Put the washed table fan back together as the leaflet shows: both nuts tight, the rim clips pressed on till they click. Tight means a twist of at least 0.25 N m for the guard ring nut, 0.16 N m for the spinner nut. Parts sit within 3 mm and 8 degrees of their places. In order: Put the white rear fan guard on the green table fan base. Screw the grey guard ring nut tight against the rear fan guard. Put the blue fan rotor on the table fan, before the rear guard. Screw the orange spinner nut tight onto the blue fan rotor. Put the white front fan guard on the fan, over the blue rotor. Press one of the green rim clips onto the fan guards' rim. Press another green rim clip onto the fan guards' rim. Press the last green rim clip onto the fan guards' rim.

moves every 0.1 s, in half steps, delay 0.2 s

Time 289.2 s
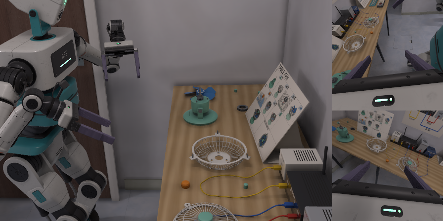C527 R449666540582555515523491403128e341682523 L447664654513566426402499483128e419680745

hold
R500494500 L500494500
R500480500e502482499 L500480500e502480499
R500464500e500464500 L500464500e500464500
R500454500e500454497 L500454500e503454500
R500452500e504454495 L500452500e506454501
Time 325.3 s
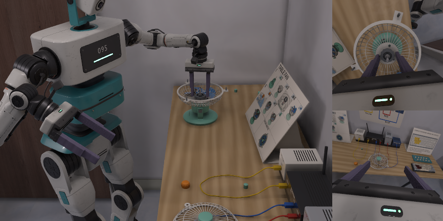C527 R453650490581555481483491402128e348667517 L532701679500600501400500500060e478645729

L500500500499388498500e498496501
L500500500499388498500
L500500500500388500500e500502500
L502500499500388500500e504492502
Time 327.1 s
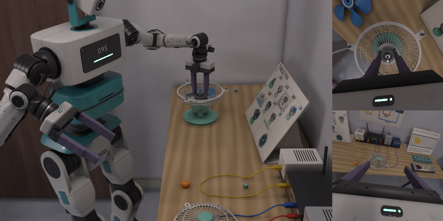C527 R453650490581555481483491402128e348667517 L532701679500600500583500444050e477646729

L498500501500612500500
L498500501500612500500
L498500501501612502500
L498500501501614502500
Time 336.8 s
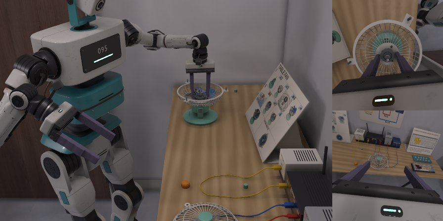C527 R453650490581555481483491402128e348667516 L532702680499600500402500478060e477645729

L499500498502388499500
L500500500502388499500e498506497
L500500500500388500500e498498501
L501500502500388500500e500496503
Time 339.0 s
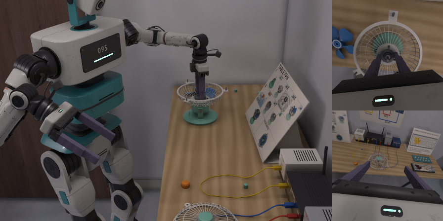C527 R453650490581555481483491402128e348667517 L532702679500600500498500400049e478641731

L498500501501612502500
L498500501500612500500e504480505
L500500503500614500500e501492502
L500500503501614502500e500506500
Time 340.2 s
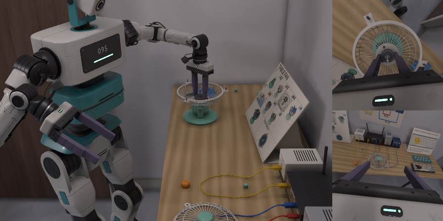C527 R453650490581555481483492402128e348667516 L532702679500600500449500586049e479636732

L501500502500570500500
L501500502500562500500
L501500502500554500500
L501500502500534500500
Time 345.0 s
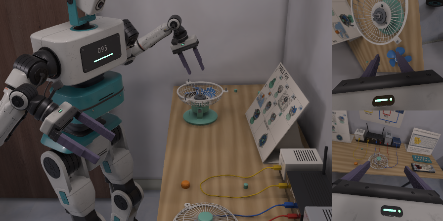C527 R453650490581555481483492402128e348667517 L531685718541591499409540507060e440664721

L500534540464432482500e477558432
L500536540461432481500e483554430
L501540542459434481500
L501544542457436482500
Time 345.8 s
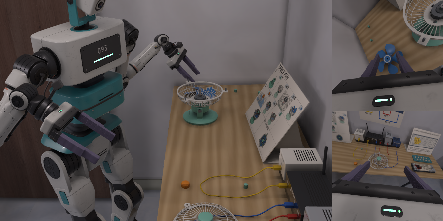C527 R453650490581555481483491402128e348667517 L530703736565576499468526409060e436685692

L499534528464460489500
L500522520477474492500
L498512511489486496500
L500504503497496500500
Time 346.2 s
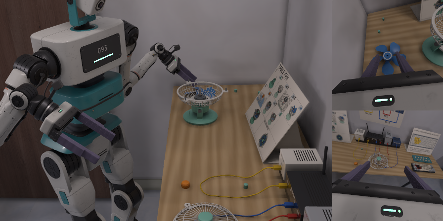C527 R453650490581555481483491402128e348667517 L530711743573569500498501400060e440689685

hold
hold
L512514499
L522528499
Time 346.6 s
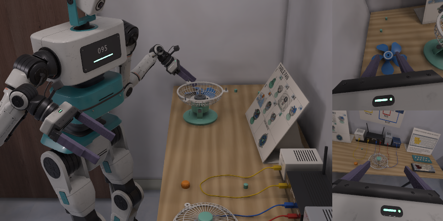C527 R453650490581555481483491402128e348667517 L530711743573569500500500400060e440689685

L526532498
L523528498
L519526499e518504491
L518524501
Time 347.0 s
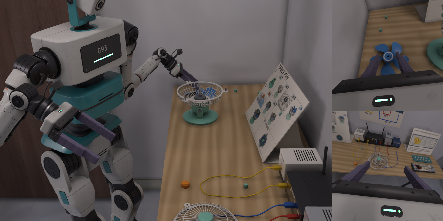C527 R453650490581555481483491402128e348667517 L535717743573569500500500400060e443690684

L520524500
L517522500
L510514500
hold
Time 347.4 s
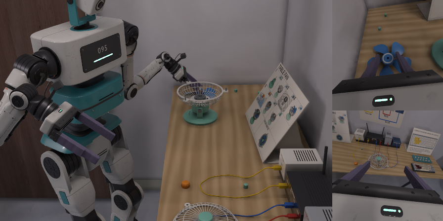C527 R453650490581555481483491402128e348667517 L539723743573569500500500400060e446690684

hold
L500498500500500500475
hold
L500500500
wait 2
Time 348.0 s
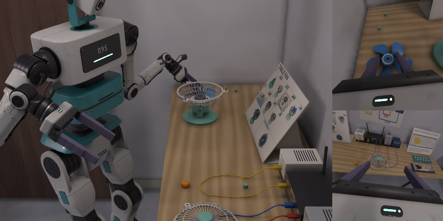C527 R453650490581555481483491402128e348667517 L540723743573569500500500400060e446690684

hold
hold
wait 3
L500476500
L499450498
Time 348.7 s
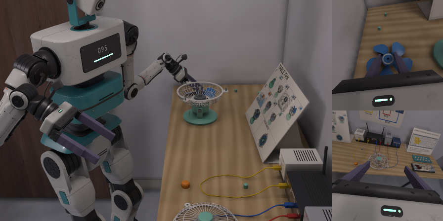C527 R453650490581555481483491402128e348667517 L540723743573569500500500400046e446690684

L499432498500506500500e505494526
L500422497500512500500e509488538
L502410496500516500500e512480553
L501404494500520500500e512474560
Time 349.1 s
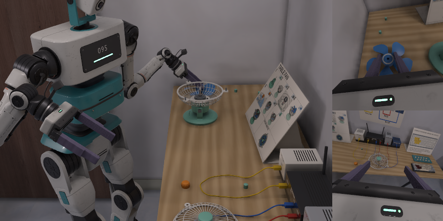C527 R453650490581555481483492402128e348667516 L539712743573569498497500400046e447689689

L499404481499522498500e513472558
L497408462499524498500e513474548
L495426439500526500500e496478538
L493446416500528500500e477480529
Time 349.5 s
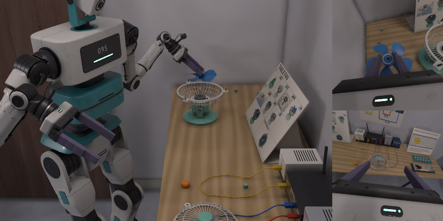C527 R453650490581555481483491402128e348667517 L539691739572569487482500402046e449683701

L490466403498528501500e461482521
L490478396497528500500e469490508
L489490394497528500500e481500494
L489496394499526498500e473496497
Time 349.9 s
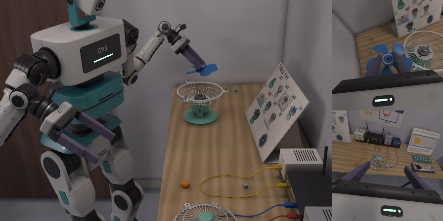C527 R453650490581555481483491402128e348667517 L538680721567569473463500407046e443679705

L490500393499522498500e473498497
L489502394497522500500e487506490
L491502400498522501500e499510486
L492502409500520500500e504510485
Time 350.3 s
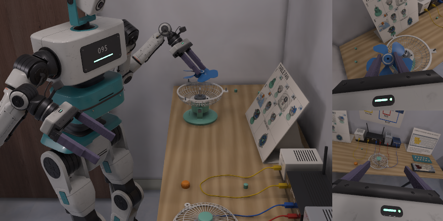C527 R453650490581555481483491402128e348667516 L536679697561569461447500415046e438680704

L492502429499514498500
L494500452497510500500
L497498475
hold
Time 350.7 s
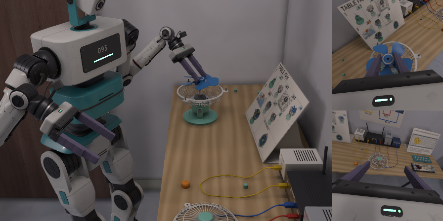C527 R453650490581555481483491402128e348667517 L534680679556569454436500423046e439681701

L500500500
hold
L500502500
L501510502
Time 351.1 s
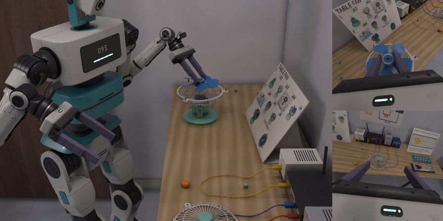C527 R453650490581555481483491402128e348667517 L534680677555569452435499424046e439681701

L502518503502500499500
L501518502
L500516500
L500518500
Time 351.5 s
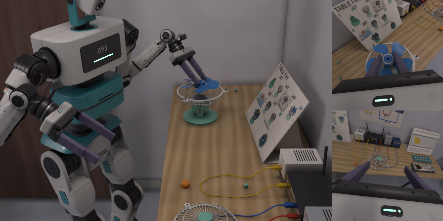C527 R453650490581555481483491402128e348667517 L534683678555569453435500424046e438682699

L500522500
L501524502
L500526500
L499526498
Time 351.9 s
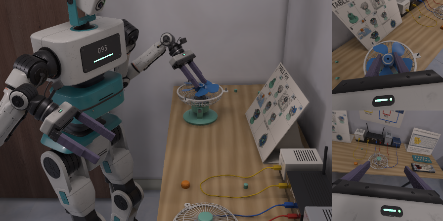C527 R453650490581555481483491402128e348667517 L534688678555569453435500424046e435683697

L500524500
L498516501
hold
L500502500
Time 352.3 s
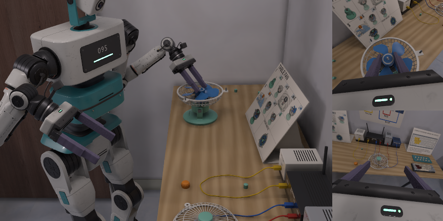C527 R453650490581555481483491402128e348667517 L534692678556568453435500424046e433683695

hold
L500502500500500500514
L500502500500500500511
hold
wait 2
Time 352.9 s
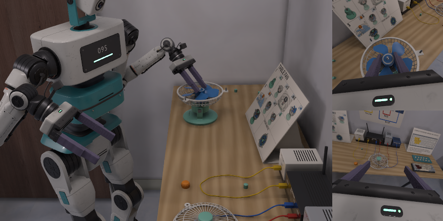C527 R453650490581555481483491402128e348667517 L534692678556568453435500424056e433683695

hold
hold
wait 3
L503498500
hold
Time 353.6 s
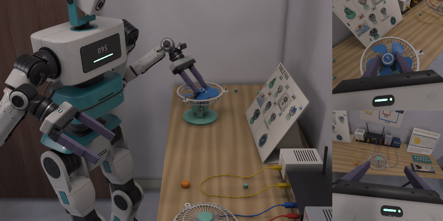C527 R453650490581555481483491402128e348667517 L534693678556569453435500424057e433683694

hold
hold
L494482515
L488462531
L491446539e523486538
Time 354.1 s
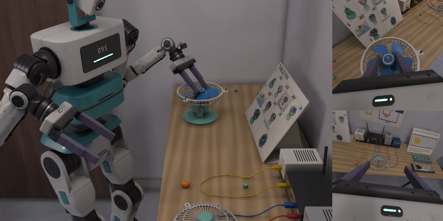C527 R453650490581555481483491402128e348667517 L534692678556568453435500424057e433683696

L502434536e542480546
L527428523501500502500
L548430504501500502503
L563452471
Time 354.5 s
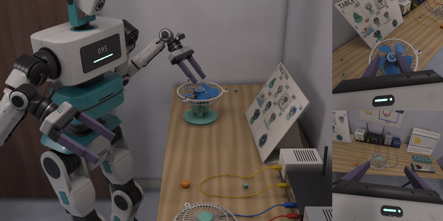C527 R453650490581555481483491402128e348667517 L534679686555569453435500424057e441679706

L569476439500500503500
L568492420
L563500414500498500495
L554502408500498500500
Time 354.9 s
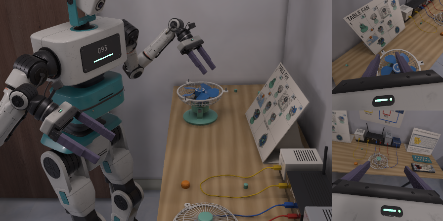C527 R453650490581555481483492402128e348667517 L548670677554570453435499424060e459674713

L546500404500498500500
L537500398500498500500e567488490
L528500397500498500500e571486485
L520498396500500500500e571480485
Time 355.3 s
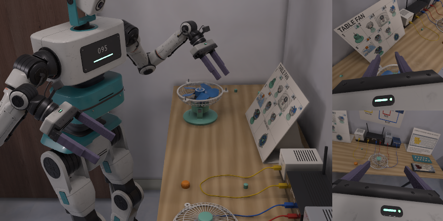C527 R453650490581555481483491402128e348667517 L559670657553571454436499423055e474670713

L512498392500500503500e573476481
L502496392500500503503e575478470
L492494392500500503500e572482456
L482492391500500503500e568490444
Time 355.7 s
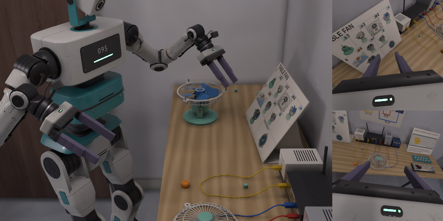C527 R453650490581555481483491402128e348667516 L563670634552573456437498422055e491665709

L473492393498498504500e564500428
L463494396498498504503e553510414
L455492399501500504495e547510408
L447490405501500504500e548490420
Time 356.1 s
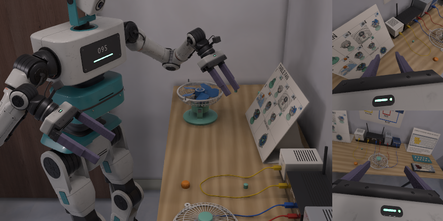C527 R453650490581555481483491402128e348667516 L559669612551575458439497421058e505664694

L437492412500498507500e550470430
L429494421502498509505e547462433
L422496428503498510500e542458429
L412498438504496515500e537458425
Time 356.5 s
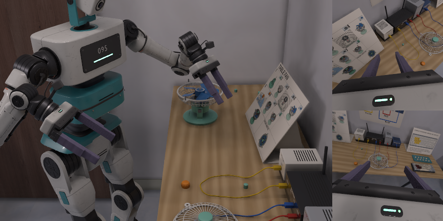C527 R453650490581555481483491402128e348667516 L547667591549577460441496420053e516659677

L405502449505494516500e531456425
L399506465507492520500e524456425
L400512472508490521500e518456427
L428516449509488523503e512452419
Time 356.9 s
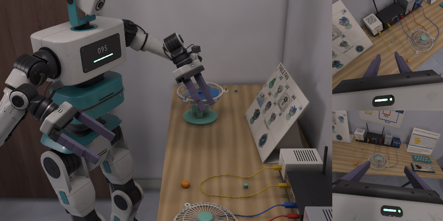C527 R453650490581555481483491402128e348667517 L528667579543583465445493417053e523649660

L459520421511486524497e507444412
L475532409512486526500e501444417
L481546410512486526500e494452428
L485564422512486526500e486468438
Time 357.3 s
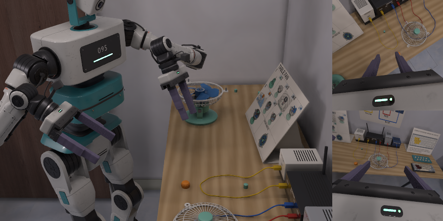C527 R453650490581555481483491402128e348667516 L514671565531592475455491411056e525637641

L487578435512484526500e477494442
L490592453511484524500
L489602468511486522500
L491602484509486518500
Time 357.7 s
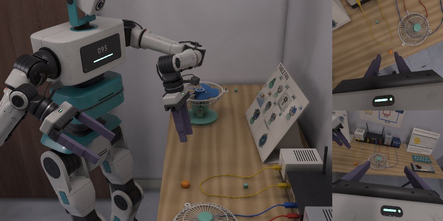C527 R453650490581555481483491402128e348667517 L511686550515598489468494405050e520635627

L494598495509488516503
L497580500507492512500
L498556501504494509500
L498528501
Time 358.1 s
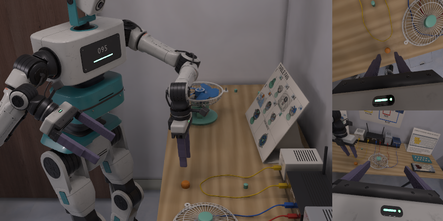C527 R453650490581555481483491402128e348667517 L509708547502600499478499402050e514643623

L498510501500500500496
hold
hold
L502500499500500500505
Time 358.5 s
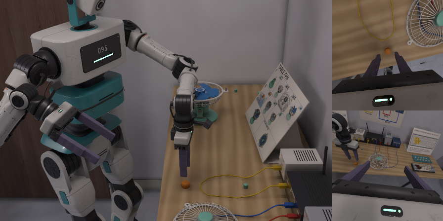C527 R453650490581555481483491402128e348667517 L509713547500600500480500402053e513645622

hold
L499498498
hold
hold
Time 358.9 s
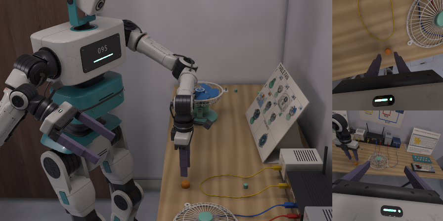C527 R453650490581555481483491402128e348667517 L509713547500600500480500402048e513645622

hold
L502516499500508500500
L502532499500516500500
L500536500500516500500
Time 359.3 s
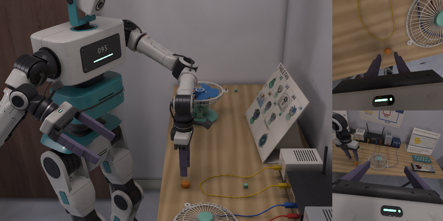C527 R453650490581555481483491402128e348667517 L509714547500600500478500403048e513645622

L503534500500512500500
L502536499500508500500
L500536500
L500534500
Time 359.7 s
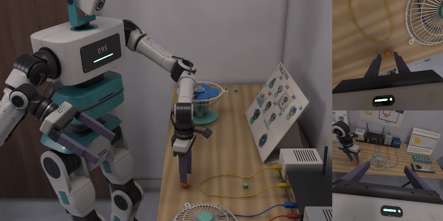C527 R453650490581555481483491402128e348667517 L510722547500600501468500405048e511648621

L500530500
L500518500
hold
L500502500
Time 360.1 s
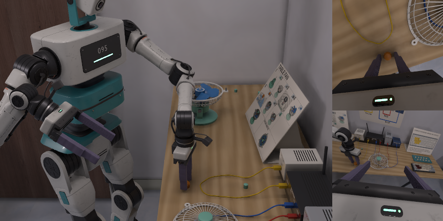C527 R453650490581555481483491402128e348667517 L510728547500600501468500405048e510650621

L500500500498500501470
hold
L500500500
hold
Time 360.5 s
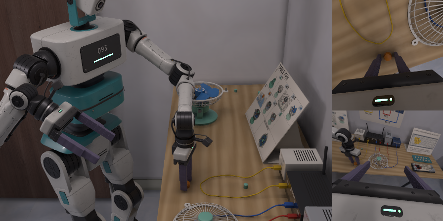C527 R453650490581555481483491402128e348667517 L510728547499600500468500405048e510650622

hold
hold
hold
hold
